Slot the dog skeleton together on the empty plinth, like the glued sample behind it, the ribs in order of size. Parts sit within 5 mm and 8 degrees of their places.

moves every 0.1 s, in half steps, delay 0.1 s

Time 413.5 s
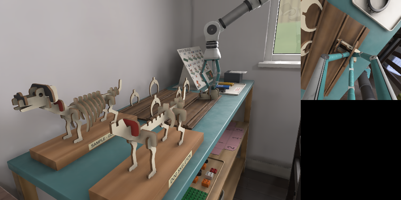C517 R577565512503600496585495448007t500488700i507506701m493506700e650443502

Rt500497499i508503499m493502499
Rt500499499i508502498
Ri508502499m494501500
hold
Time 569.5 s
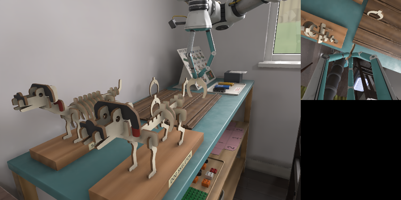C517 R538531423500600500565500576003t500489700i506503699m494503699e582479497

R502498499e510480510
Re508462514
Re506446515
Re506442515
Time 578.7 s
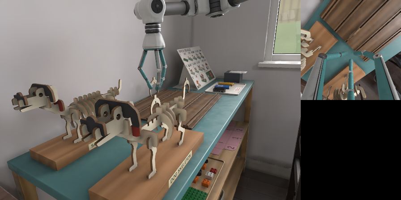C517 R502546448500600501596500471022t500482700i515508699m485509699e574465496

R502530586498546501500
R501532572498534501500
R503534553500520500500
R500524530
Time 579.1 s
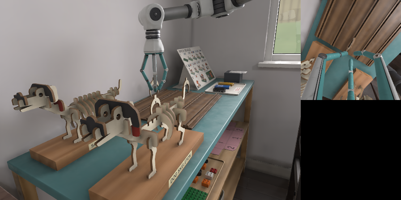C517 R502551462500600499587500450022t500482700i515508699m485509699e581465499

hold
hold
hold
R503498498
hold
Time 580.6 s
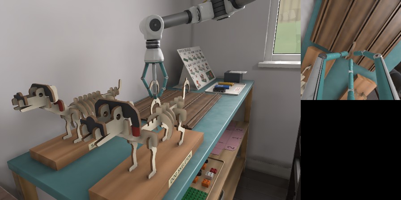C517 R501560464500600500586500448022t500482700i515508699m485509699e581468499

hold
hold
Rt500511499i490495500m510495500
hold
Rt500508500
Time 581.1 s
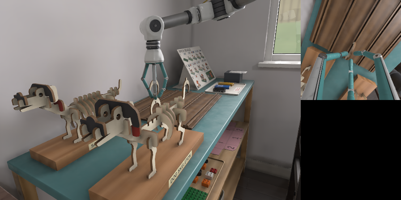C517 R501560464500600500586500448017t500485700i513507699m487508699e581468499

Rt500506500i495496500m504496500
Rt500510499i494494499m505494499
Rt500513498i494492499m506492498
R502498496t500515496i494490497m506490497
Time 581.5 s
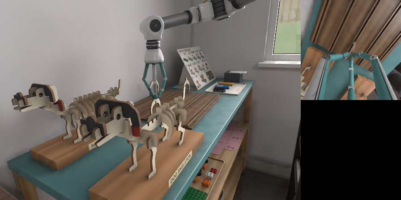C517 R501560464500600500586500448004t500491701i506505701m494506701e581468499

Rt500517493i494488495m506488495
Rt500516493i494487494m507486494
hold
hold
hold
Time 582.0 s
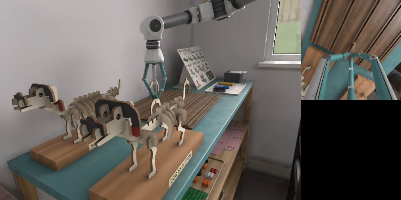C517 R501560464500600500586500448003t500491701i506504700m495504700e581468499

R503490498
R503480498
R502466499e506484505
R502456499
R502446499
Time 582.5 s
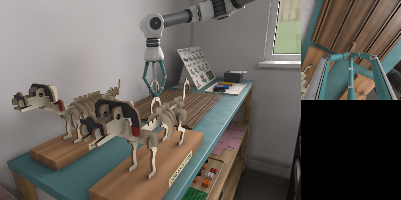C517 R502557464500600500586500448003t500491701i506504700m495504700e582467499

R502442496
R503454498
hold
hold
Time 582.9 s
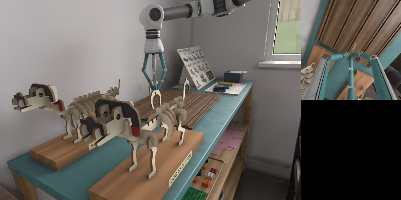C517 R502550464500600500586500448003t500491701i506504700m495504700e582464500

hold
R500496497
hold
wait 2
R502478493
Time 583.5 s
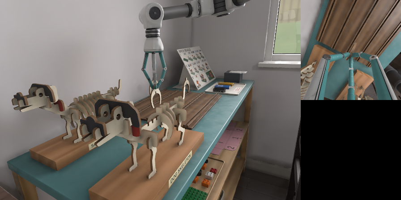C517 R501549464500600500586500448003t500491701i506504700m495504700e582464500

R502458483500498500500
R501444459501486502500
R502444433501472502500
R500452414500460503500
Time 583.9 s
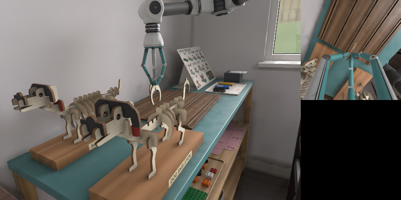C517 R501543461500600500587500451003t500491701i506504700m495504700e582463500

R500458404498454501500
R498460401498452501500
R501462402498450501500
R500464400498450501500e457492480
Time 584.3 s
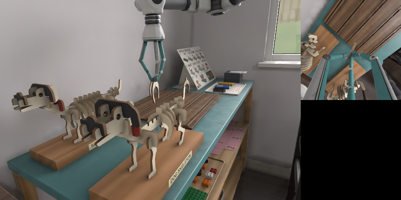C517 R501537446499600499597501474003t500491701i506504700m495504700e576463498

R501464402498450501500
R501464402498450501500
R500464400500450503500
R501464402500450503500
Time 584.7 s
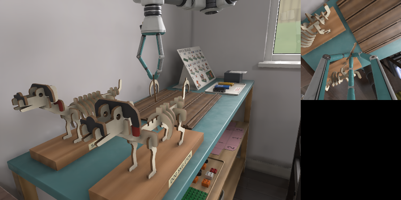C517 R501531431498600498600502501003t500491701i506504700m495504700e568461493

R501464402500450503500
R501464402498450501500
R501464402498450501500
R501464402500450503500
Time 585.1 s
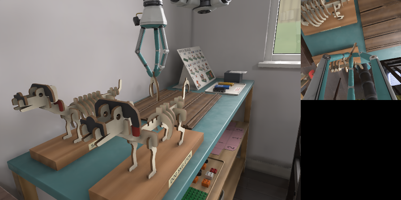C517 R501526416498600497596503529003t500491701i506504700m495504700e559461487

R501464402498450504500
R500464400498450504500
R501466402498450501500
R499466403498450501500
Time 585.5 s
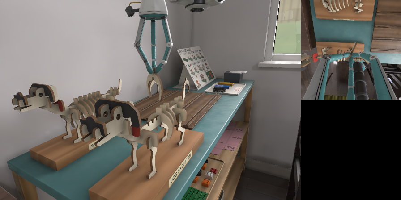C517 R501521400497600496584505554003t500491701i506504700m495504700e550460479

R499466403500450503500
R499470403500450503500
R501484402500452503500e453486438
R501520409500460503500e460506440
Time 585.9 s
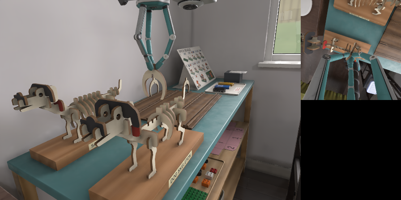C517 R501516385497600495566506575003t500491701i506504700m495504700e541458469

R501558422498470501500e470526450
R501590444498482501500
R501606469
R502600486
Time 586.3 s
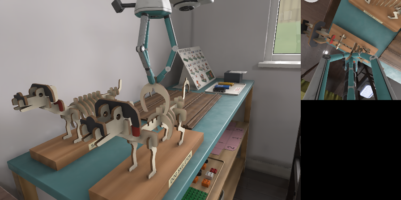C517 R501525373498600494553506584003t500491701i506504700m495504700e535461460

R504582495
R503552498
R503526498
hold
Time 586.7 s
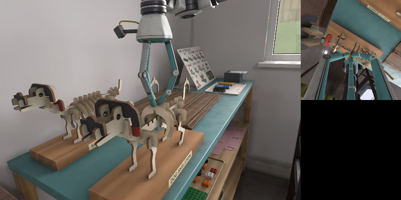C517 R501538373498600494552506585003t500491701i506504700m495504700e536468459

hold
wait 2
R502504499
R503510500
R503510500503500500500
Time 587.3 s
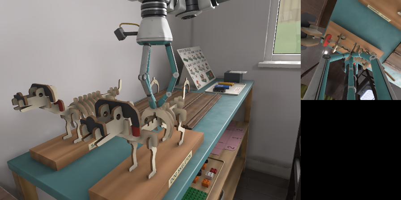C517 R501539373498600494553507585003t500491701i506504700m495504700e536468459

R502508499
R502506496
R502506496
R502508496503500498500
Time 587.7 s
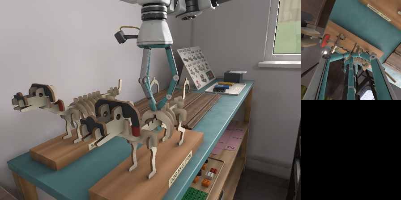C517 R501540373497600495553506585003t500491701i506504700m495504700e536469459

R500510497
R500510497505500496500
R500512497506500498500
R500514497
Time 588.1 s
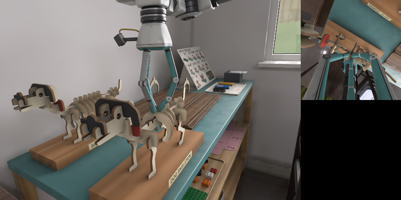C517 R501542373499600496553504585002t500491701i505504699m495504700e535469457

R500516497
R502516496502500499500
R503516498
hold
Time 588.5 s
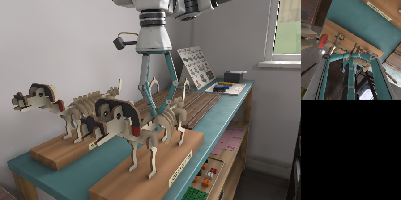C517 R501544373499600498553502585002t500491701i505504699m495504699e535470456

hold
R502502499t500504498i500499500m500499500
R502500499t500507496i500498500m499498500
Rt500510495i500497500m499497500
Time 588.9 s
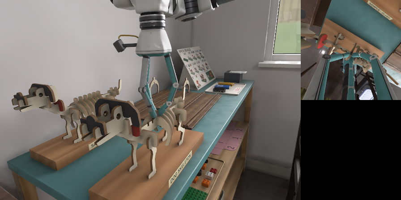C517 R501545373500600498553502585003t500490701i506504699m495504699e535471456

Rt500513495i500495500m500495500
R503498498t500514495i499492499m501492499
Rt500516496i499490499m501490499
hold
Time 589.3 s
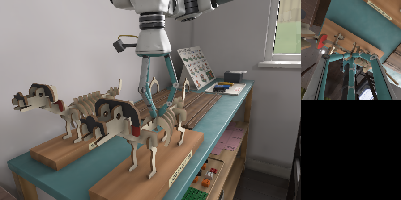C517 R501545373500600498553502585004t500492699i506506700m494506700e535471456

hold
R500500497t500501499i500498499m501498499
R500496497i500499500m500499500
R500478497t500500499i501500500m499500500
R502454503t500500499i501500500m498500500
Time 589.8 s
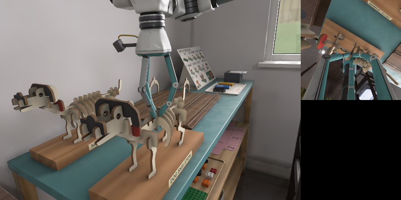C517 R501545373500600498553502585005t500490700i506506700m494506701e535471456

R512434529500504500500t500499500i502501500m498501500
R521428562500510500500t500499500i503501500m498501500
R532448596500522500500t500496500i505502500m495502500
R539474621500530500500t500497500i504501499m496501499
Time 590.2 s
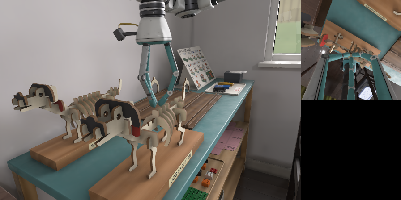C517 R502537376500600498554502584009t500489700i508507701m492507701e536467460

R544494635502536499500t500499500i502500499m498500499
R546506641502538499500i500499499m500499499
R546508641502540499500
R546512641502540499500
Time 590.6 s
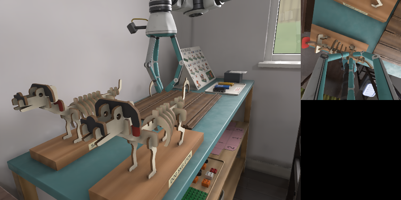C517 R507534397499600498568502573015t500486700i512507700m488507700e549465477

R546512641502540499500e624488594
R546510641502540499500e628484586
R546510641502540499500e632482578
R546512641502540499500e631482567
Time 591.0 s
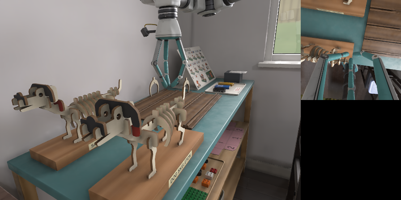C517 R514536420499600498582502557014t500487700i511507699m489507699e567464492

R546510641502540499500e632478558
R546510641502540499500
R547510642502540499500
R547510642502540499500
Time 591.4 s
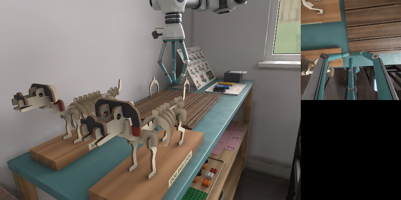C517 R520539443499600499593501537014t500487700i511507699m489507699e587460502

R547510642500540500500
R545510642500540500500
R545510642502540499500
R545510642502540499500
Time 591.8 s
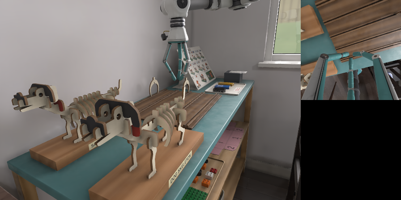C517 R527541466500600499599501516014t500487700i511507699m489507699e606457507

R546510641502540499500
R547510642503540500500
R547510642503540500500
R547510642503540500500
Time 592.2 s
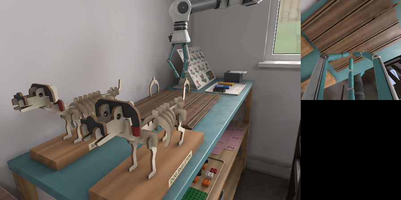C517 R533543489500600499600500494014t500487700i511507699m489507699e619453508

R545510642500540500500e544492499
R546510641500542500500
R545510642500540500500
R546512641503540500500
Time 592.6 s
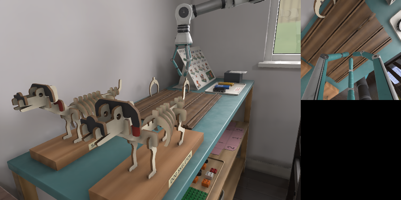C517 R540545512500600499596500472014t500487700i511507699m489507699e627451507

R544514635503536500500
R540516623503530500500
R532522596502520499500
R522526566
